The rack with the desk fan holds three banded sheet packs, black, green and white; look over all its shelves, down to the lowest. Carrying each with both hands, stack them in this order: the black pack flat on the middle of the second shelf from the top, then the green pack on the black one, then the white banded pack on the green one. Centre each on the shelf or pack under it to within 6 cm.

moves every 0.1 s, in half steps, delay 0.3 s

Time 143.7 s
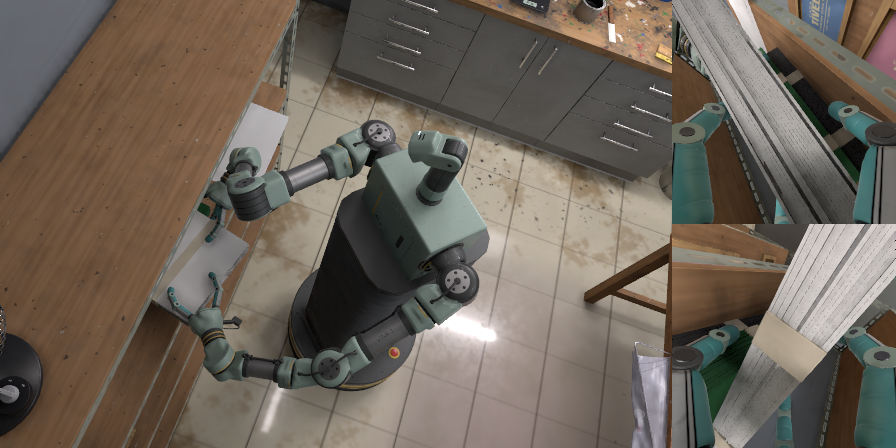C564 R454886419447541426477409466113t500437647i556533646m444533647e493816410 L457886372459528587512596475112t500563647i556468647m444467647e549849315

R549476539506500498500m502498500 L532486443m502502500
R558464544m501499500 L538484436m500501500
R560454546506500498500i501500500 L538482432
R556450541m499501500 L535484440
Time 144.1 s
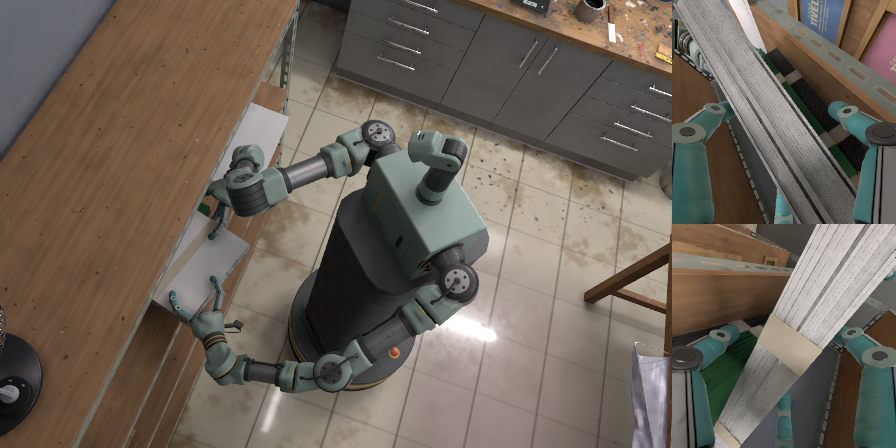C564 R458884422447542426476409465109t500437647i554531647m445531646e491813414 L459885367459528587512596475111t500563646i555468647m445468646e552849311

R546454532503500497500i502501499 L528486451
R532464522 L521490466
R520478514
R511488507
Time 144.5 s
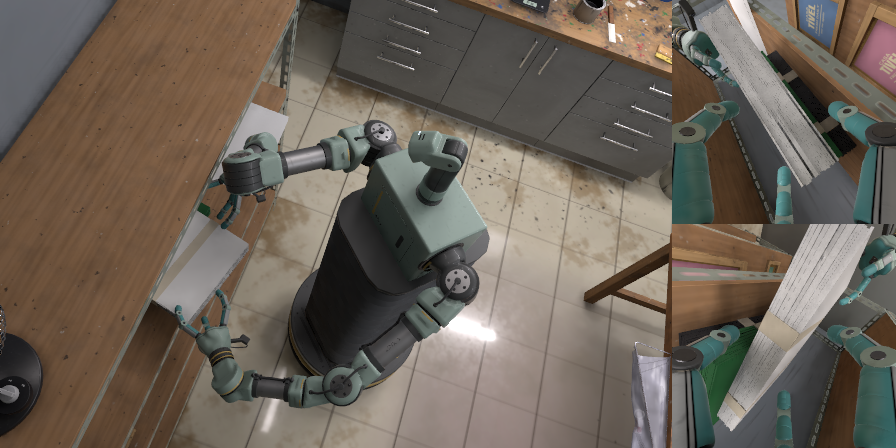C564 R467878429447545428475411463110t500437647i554531647m445531646e488802423 L464883357459528587512596475110t500563646i555468647m445469646e557848304

R506494504500498500500
hold
R503496501 L504496500
hold
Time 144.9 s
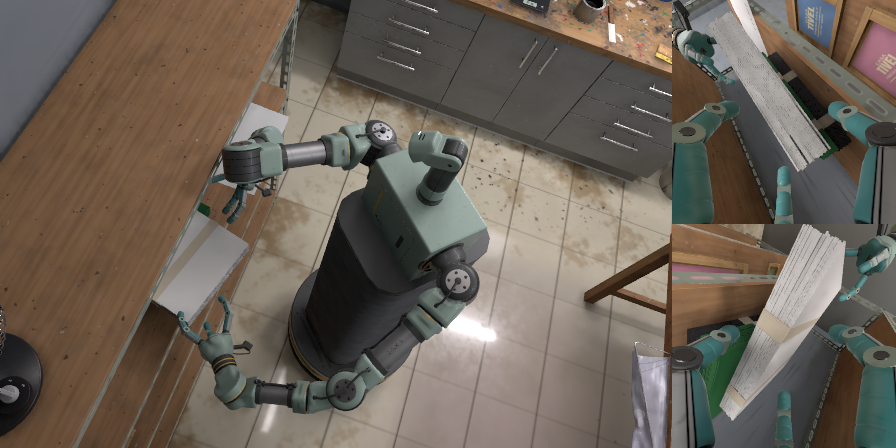C564 R469875430448546428474411462111t500437647i555531646m445532646e487799426 L465883354459528587512596475110t500563646i555468647m445469646e558847303

L510494505
L524488512502500499500
L539482528504502499500
L553472548
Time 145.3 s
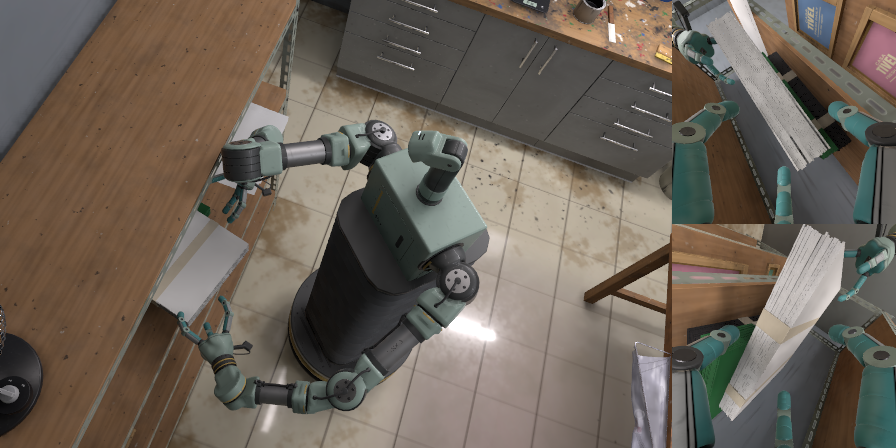C564 R469875431448546427474411462111t500437647i555531646m445532646e487799426 L465883354459528587512596475110t500563646i555468647m445469646e558847302

L559464565506502500500
L563460581
L561458588506502500500
L560458591
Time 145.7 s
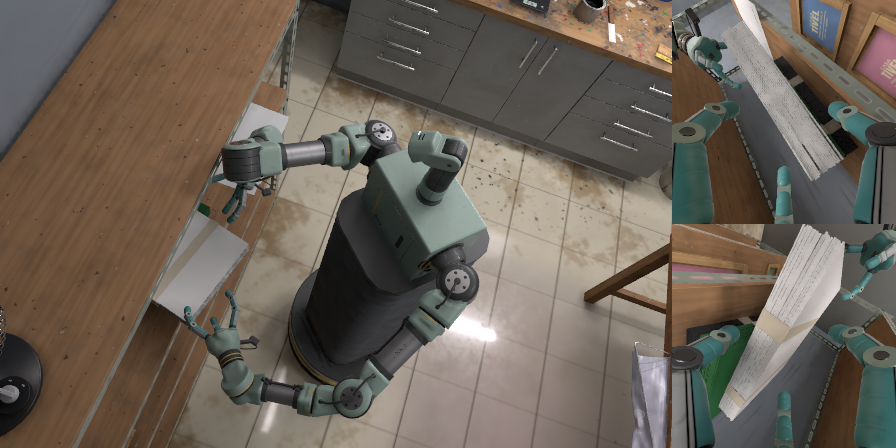C564 R469875430448546427474411462111t500437647i555531646m445532646e487799426 L472880360460527588512596476110t500563646i555468647m445469646e564847297

L543462584504504499500
L513470574
L482480558503502501500
L462490547503500503500
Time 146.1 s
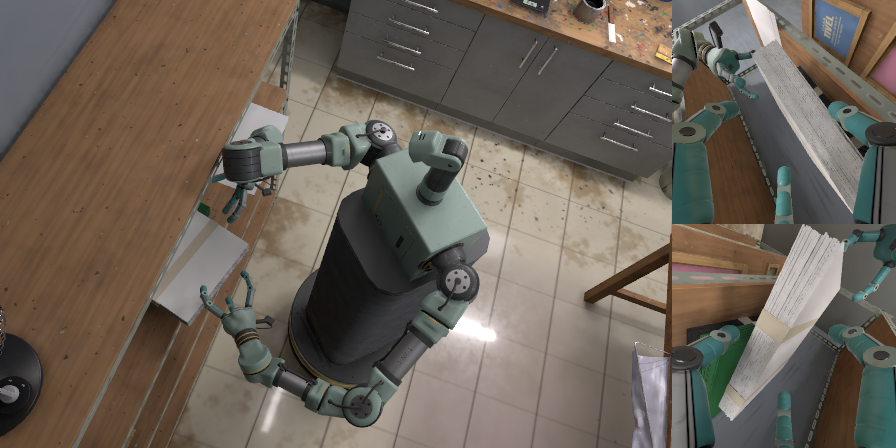C564 R469875430448546427474411462111t500437647i555531646m445532646e487799426 L481874374461525589512597479110t500563646i555468647m445469646e567846293

L451496536503496503500
L447498531504494505500
L444496528502492506500
L439496530503492507500
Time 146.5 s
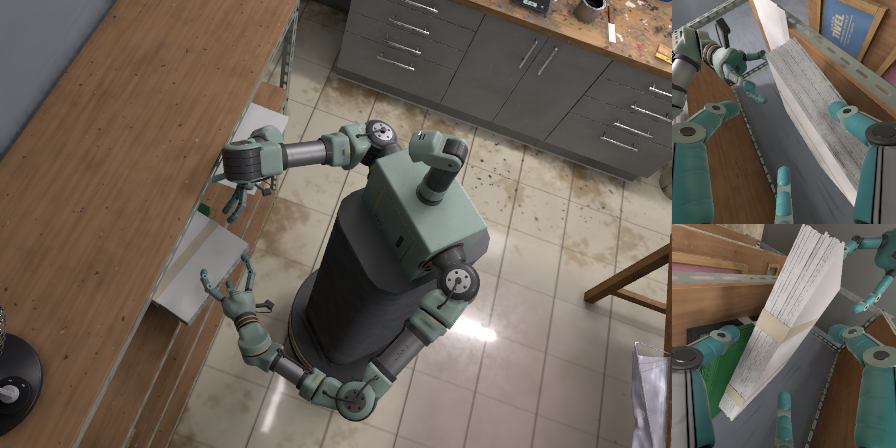C564 R469875430448546427474411462111t500437647i555531646m445532646e487799426 L476872382461523589512597480111t500564646i555468647m445469646e562846298

L436498533504492509500
L436498533505492509500
L436498533505492509500
L437498532504492509500t500499501
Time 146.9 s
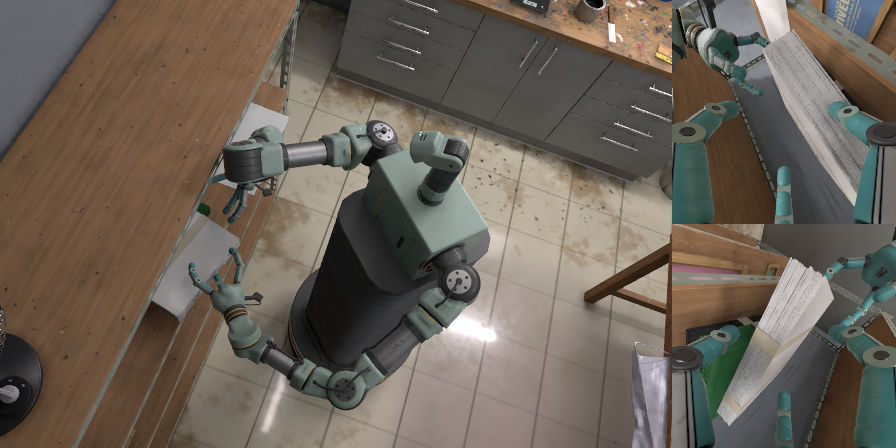C564 R469875430448546428474411462111t500437647i555531646m445532646e487799425 L467872386457521588510598482111t500564646i555468647m445469646e556848305

L445498530504492509500
L452498527
L468498517502494506500
L488496507
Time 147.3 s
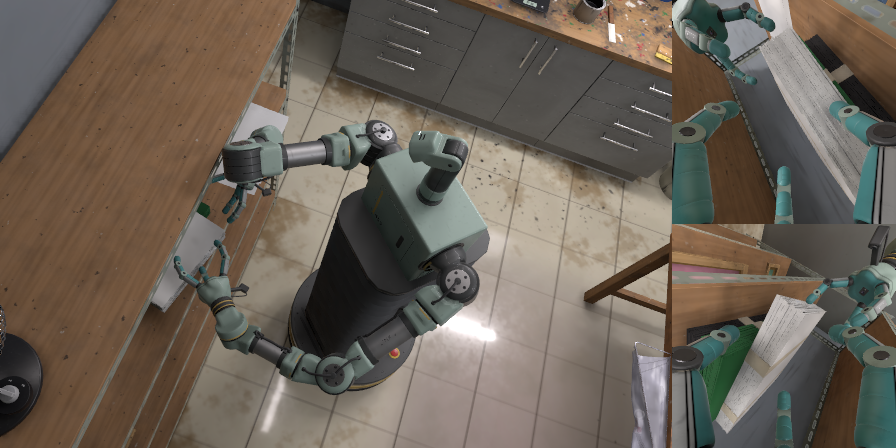C564 R469875430448546427474411462111t500437647i555531646m445532646e487799426 L457872391453517587507598484111t500564647i555468647m445469646e550850314

L511494494
L528490485501498504500
L546488474
L562486466
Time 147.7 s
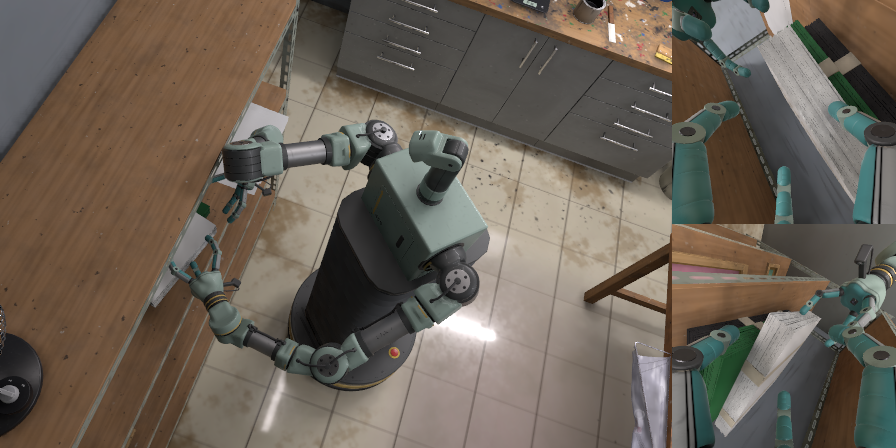C564 R469875431448546427474411462111t500437647i555531646m445532646e487799426 L454871393451516585507599485110t500563647i555468647m445469646e548851318

L567486464
L563486468
L548490475
R503498501
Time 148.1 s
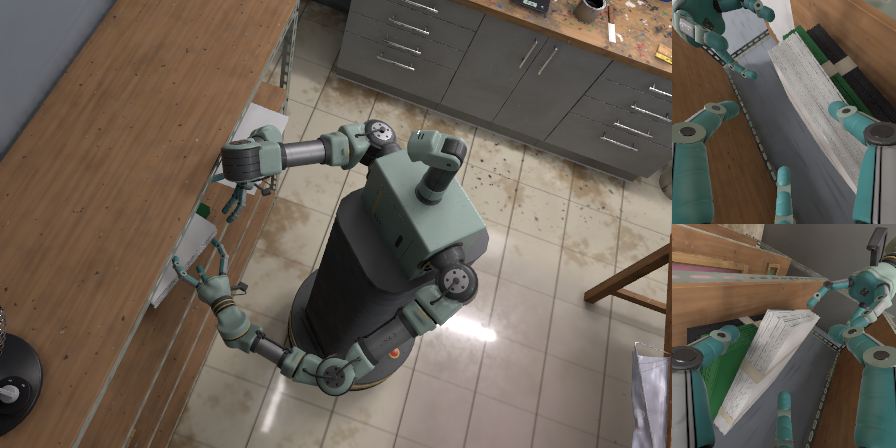C564 R469875431448546427474411462111t500437647i555531646m445532646e487799426 L461870388450515585506599486110t500563647i555468647m445469646e555851309

L515496494
hold
hold
hold
